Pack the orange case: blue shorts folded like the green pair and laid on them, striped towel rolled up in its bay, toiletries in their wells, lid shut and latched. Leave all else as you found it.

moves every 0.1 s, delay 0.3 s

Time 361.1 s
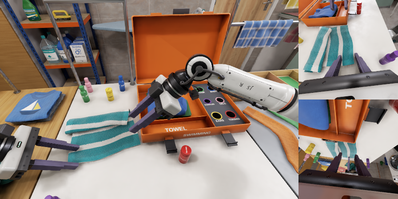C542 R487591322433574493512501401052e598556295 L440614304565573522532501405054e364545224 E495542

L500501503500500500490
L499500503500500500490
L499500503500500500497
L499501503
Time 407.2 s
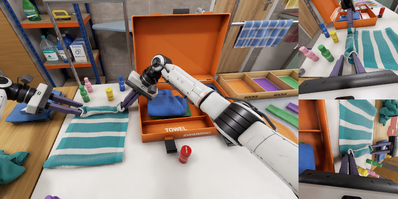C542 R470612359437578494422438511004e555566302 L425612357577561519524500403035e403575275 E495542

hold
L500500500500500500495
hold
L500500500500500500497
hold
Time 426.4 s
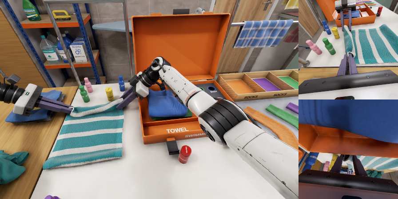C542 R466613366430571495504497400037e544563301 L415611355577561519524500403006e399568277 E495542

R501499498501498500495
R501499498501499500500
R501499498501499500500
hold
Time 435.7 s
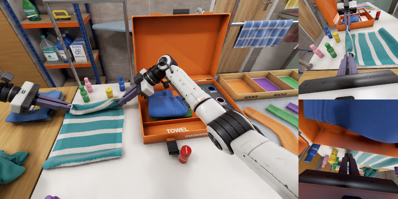C542 R468606363426567496511505401007e550570299 L415606355580557521523503403006e399569276 E495542

R501480495508496510500 L502481495509503495500
R501477493510495511500 L503478494511503494500
R501475492510495510500 L502474493512503494500
R501473490509494510500 L502473492512504494500
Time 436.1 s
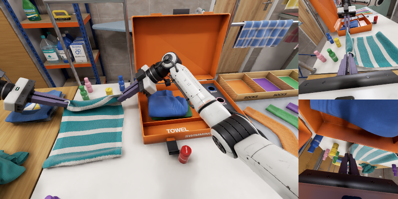C542 R468599361420560497513512402007e554573298 L416598354583551523521510403006e397571273 E495542

R502472490509494511500 L502473491512504494500e493504490
R501473490510495511500 L503473491511504494500e490503488
R501474490510495511500 L503474491511504495500e491502488
R501476491512496509500 L503475492513503496500
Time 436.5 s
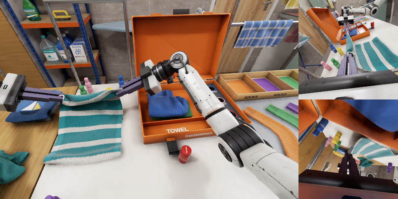C542 R469587358412547498518529406007e559579295 L417587350588540527517525405006e396575270 E495542

R501477492514497508500 L502477492515502497490
R500477490514497508500 L502477492516502498500e497507490
R500476491514497508500 L502476492516502498500e494504489
R501477491515496507500e499508494 L502477491516503498500e496504491
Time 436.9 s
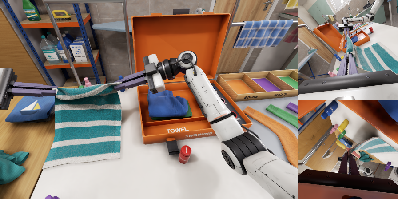C542 R469576353406534499518548414007e561583292 L419576347591529529515542411006e392577265 E495542

R501478491515497507500 L502478491516502498500
R500480491515497507500 L502480492516502498500
R501481491515497507500 L502481493516502498500
R501484492514497508500 L502484494516502498500
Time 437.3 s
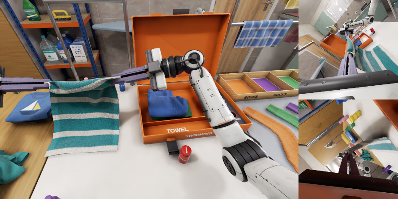C542 R470565349403523501516568428006e562587290 L419565343593519532513563423005e390579260 E495542

R500487493515497507500 L502487494516502499500
R500489494517497505500 L501489494516502501500
R500491495518498503500 L500491495517502504500
R501493496518499501500 L500493496517501505500
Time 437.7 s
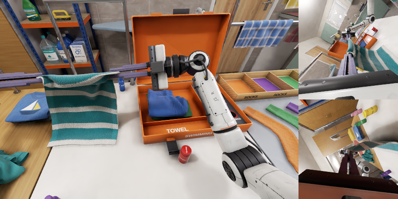C542 R470558346401514501511582444006e562590287 L420558340594510533513577438005e391582259 E495542

R501494496518499501500 L501493496517501505500
R500494496519498501500e497502498 L501494495517501505500
R500494496519498501500 L500494496517501505500e498500497
R501494496518499501500 L500494496517501505500e494498494
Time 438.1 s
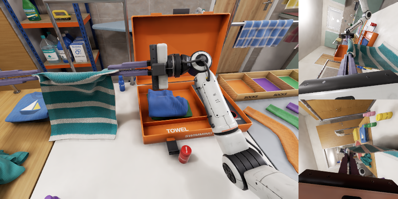C542 R470554343400509501508596472006e562591286 L420554338594506532507592462005e392583259 E495542

R501494496518499501500 L501494496517501505500e496499496
R501495497519499501500 L501495497517501505500
R500496497519499501500 L500496497517501505500
R500497497518498501500 L500497498517501505500
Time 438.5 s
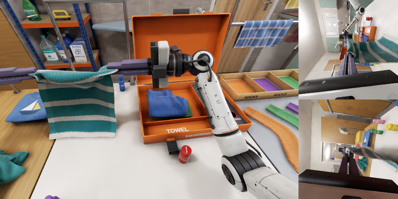C542 R470551342400507501507600496006e562592285 L421551336595505532500599484005e392583257 E495542

R500497498518498501500 L500497498517501505500
R500498499518499501500 L500498498517501505500
R500498499517499501500 L500499499516501505500e500500499
R500499499511499501500 L500499500510500503500
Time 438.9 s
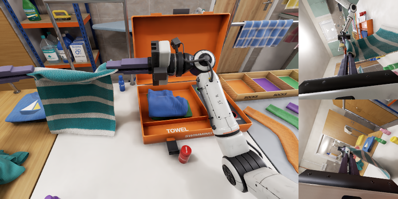C542 R471549340400505501505596529006e562592285 L421549335595504532491599514005e392583258 E495542

L500500500
hold
hold
hold
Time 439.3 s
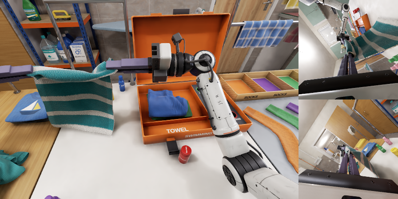C542 R471549340400504500503588547006e562592285 L421549334595503532486594532005e392584258 E495542

hold
hold
hold
hold
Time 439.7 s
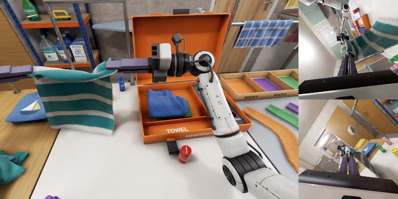C542 R471549340400504500503588547006e562592285 L421549334595503532486594532005e392584258 E495542

hold
R500500500508500500500 L500500499507500502500
R500500500515500500500 L500500499513501504500
R501500499517499500500 L500500500515501505500
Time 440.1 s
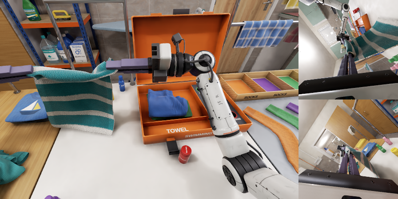C542 R471549340400504500503588547006e562592285 L421549334595503532486594532005e392584258 E495542

R501500499517499500500e498501499 L500500500515501505500e496498497
R500500500517499500500 L500499499515500505500e493498493
R500500499517499500500 L499500499515500505500
R501500499517500500500 L500500500515500505500
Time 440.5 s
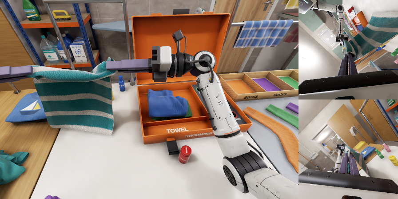C542 R471549340400504500503576565006e563592285 L421549334595503531481585549004e393584258 E495542

R501501500517500500500 L500500500515501505500
R500500500517499499500 L500499499515501505500
R500500500517499499500 L499500499515500505500
R500500499517500500500 L500500499515500505500
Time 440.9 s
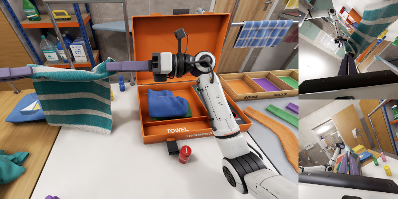C542 R471549339400503501502557582006e562592285 L421549334595503532476570567004e392584257 E495542

R500500499517500500500 L500500499515501505500e496499497
R501500500517499500500 L500500500516501506500e492497494
R501500499517499500500 L499500499515500505500
R501500499517499500500 L500500499515500505500
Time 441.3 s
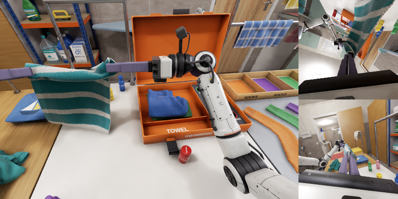C542 R471549339400504501502536593006e563592285 L421549333595503532472554579004e393584258 E495542

R500500500517499500500e497500499 L500500500515500505500
R500500500517499500500 L500500500515501505500
R500500499517500500500 L500500499515501505500
R500500499517500500500 L500499499515500505500
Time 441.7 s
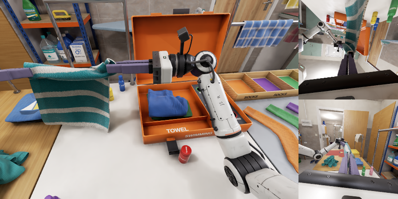C542 R471549339400504500501507600006e563592285 L421549333595503532469528591004e391584256 E495542

R500500499517499499500 L500499499515500505500e497499497
R500500499518499499500 L500501499516501505500e493498494
R501500500518499500500 L499501499516501505500
R501500500518499500500 L500500500516500506500
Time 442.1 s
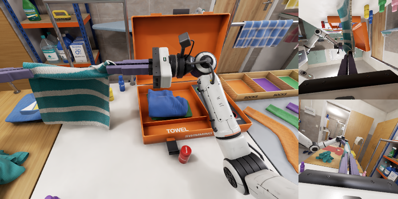C542 R471549339400504501500484599006e563593284 L421549333595503532468507595004e392584257 E495542

R501500500519500500500 L500500500516500506500
R500501499519500500500 L500501499516501506500
R500502499518499499500 L500501499516501505500
R500502500518499499500e498500499 L500501500516501505500e498499497
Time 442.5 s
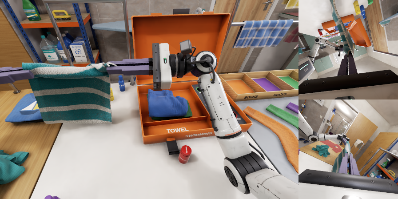C542 R471549339400504500498454589006e563592285 L421549333595504531470478593004e391584256 E495542

R500502500518499499500 L500502500516501506500e494498494
R500502499518499500500 L499502499516500506500
R501501499519499500500 L500502499516500506500
R501501499519500500500 L500502499516501506500
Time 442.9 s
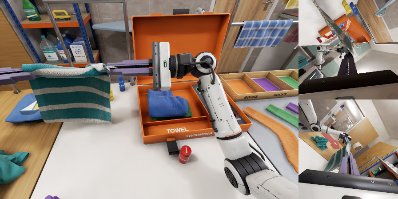C542 R471550338400505501497431572006e564593284 L421550332595504531474454585004e392584256 E495542

R500502500518500499500 L500503499516501506500
R500503500518499499500 L500502499516501505500
R501503499518499500500 L500502499516501505500e497500496
R500503499518499500500 L500503500516500506500e493498492
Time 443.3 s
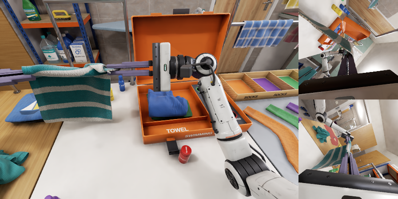C542 R471550338400505501496413549006e564593284 L421550332595505531480432571004e391584256 E495542

R500502499519499499500 L499503499516500506500
R500503500519499499500 L499502499516501506500
R501503500517500500500 L500502500515501505500
R500502499510500500500 L500501500510500503500
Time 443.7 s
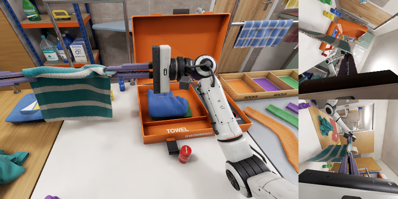C542 R471552338400505501495404527006e564594283 L421552332595505531487418555004e391585254 E495542

R500500500
hold
hold
hold
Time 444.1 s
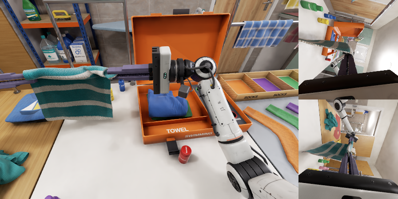C542 R471553337400506502494400503006e565594282 L421553332595506532493407537004e392585255 E495542

hold
L500500500
hold
hold
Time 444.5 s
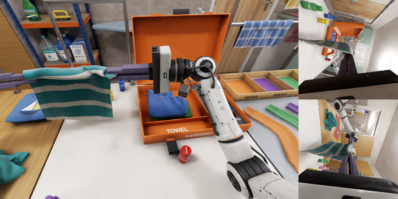C542 R471553338400506501494400503006e565594283 L421553332595506532493407537004e392586254 E495542

hold
hold
hold
hold
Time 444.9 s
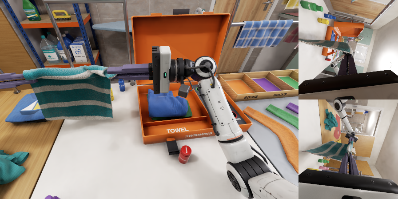C542 R471553338400506501494400503006e565594283 L421553332595506532493407537004e392586254 E495542

R501501490502500498500e500503497 L501502490501501503500
R502503481503499496500 L501503481502501505500e489501482
R502504478504499495500 L501504478502501506500e485500476
R502505479504499495500 L501505479502501506500e489500480
R502506482503499495500 L501506481502501506500
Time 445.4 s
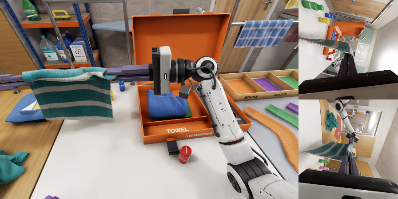C542 R471553335400508501492400502006e565595282 L421553329595508531496407536004e391586253 E495542

R502506484503499495490 L501506483502502506500
R501507484503498495500 L501507485502502506500e492497486
R501508486504498494500 L501507486501501506500e488494481
R501509487504499494500 L501508486501501506500e491496484
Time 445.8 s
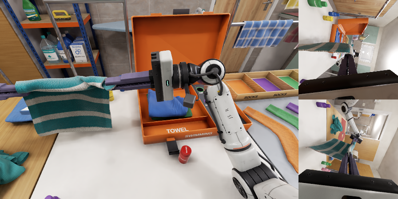C542 R472555327401514501486401497006e569596280 L422555321594515531504406534004e387587244 E495542

R501509487503499494500 L501510487502502506500e495499489
R502511489503498494500 L501511489501502507500
R502512490503498494500 L500512490501502507500
R501513492503498494500 L500513492501502507500
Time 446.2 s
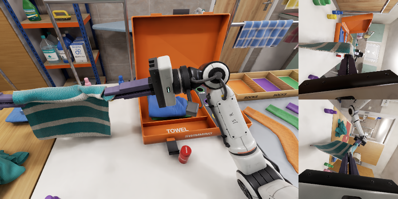C542 R473559320403522500478403491005e571597279 L422558314593523529513406532004e383586237 E495542

R500513495503498494500 L500513495501502507500e494494492
R500512500503499494500 L499512500501502506500e491491493
R499511504502499495500 L499511504500501505500e493491497
R498510510501499496500 L498510509500500504500e496493504
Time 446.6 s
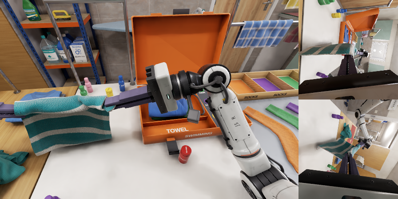C542 R473565316405532498469406486005e574596279 L423564310591532527524408529004e382586233 E495542

R498510513501499496500 L498510513500501504500
R498511515501499495500 L498511516500501504500
R497511517501499495500 L497511518500500505500
R497511518502499496500 L497512518500500505500
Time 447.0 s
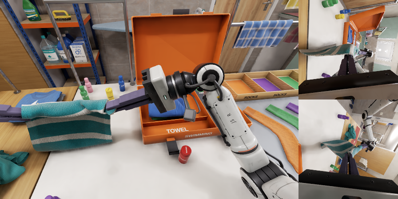C542 R472570318408538498463409483005e574595281 L422569312589539525531409529004e379582232 E495542

R498512518502500496500 L498512517500501505500
R498515517502500495500 L498514517500501505500
R498516517502499494500e492494507 L497516517500501506500
R498518518501499494500 L497519518499501506500
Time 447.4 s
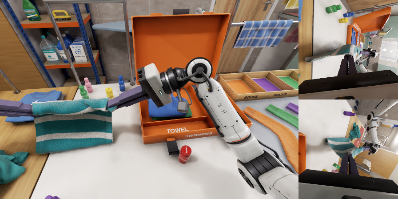C542 R471574325410544496458411481005e572591285 L421574319587544524537412529004e380580239 E495542

R498520519501499494500 L498520519499501506500
R498521519502499494500 L499520519500501506500
R498520518502500494500 L498521518500501507500
R498520516502500494500 L498520517499501506500
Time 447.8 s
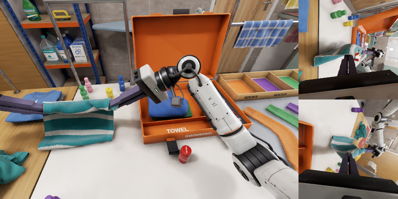C542 R470582334414551496451416478005e569588288 L420582328583551521545415529004e381578246 E495542

R499519516502499494500 L498519516499501506500
R499519515501499494500 L499519515499500506500
R498518514501499495500 L498518514500500506500
R498518513502499495500 L498517513500501505500
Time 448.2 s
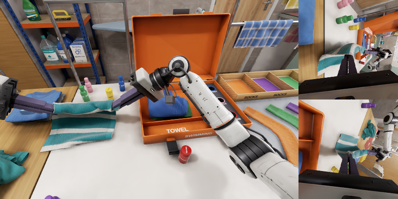C542 R469591342419559496444421475005e566585291 L419591336579558518553420528004e384577254 E495542

R499517513502500495500 L498517513500501505500
R499516512502499495500 L499516513500500505500
R499515511502499495500 L499515511499500505500
R500513510501499495500 L499513509499501505500
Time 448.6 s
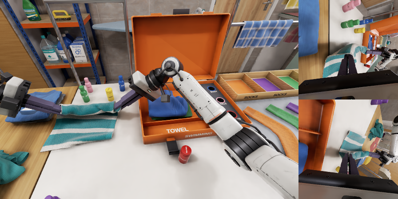C542 R468600348424564495439426473005e563581294 L419599342575564517559424528004e387575260 E495542

R500511507501499496500 L499511507500501505500
R499510505502499496500 L499510505500501505500
R499508505502499497500 L499508504500501503500
R500507504501499497500 L499507504500501503500
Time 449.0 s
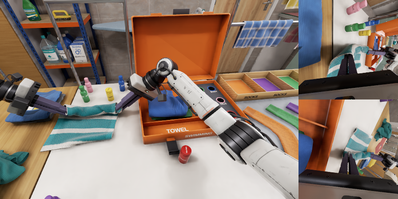C542 R468606352428569494435430471005e559577296 L418606347570569515564429528004e390574265 E495542

R500507503501499497500 L500507503500501503500
R500505502501499497500 L500505502500501503500
R500503501501499497500 L499503502500501503500
R500502501 L500502501
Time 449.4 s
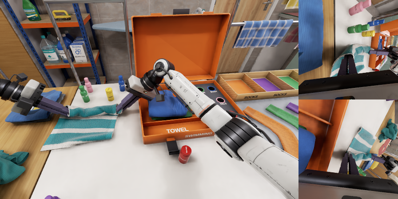C542 R468610354431573494432434468005e557575297 L418609348567573514568432527004e391573267 E495542

hold
hold
hold
R500500499500500500506
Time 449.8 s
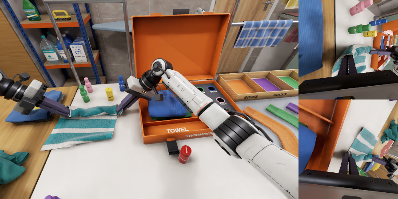C542 R468611355434575494431436467005e555574298 L418611349565575513570434527004e392572268 E495542

R499500499500500500510
R499500500500500500503
R499500500500500500504
hold
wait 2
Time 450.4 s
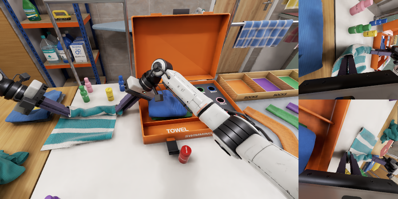C542 R467611355433574494431436467015e555574298 L418611349565575513570434527004e392572268 E495542

hold
hold
R500499500500500500503
hold
hold
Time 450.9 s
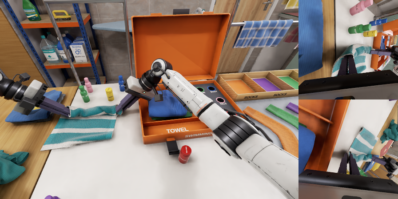C542 R467611355433574494431435467009e555574298 L418611349565575513570434527004e392572268 E495542

R501499500
R503498500 L499500500
R505497500
R507496501e502502499 L499500500
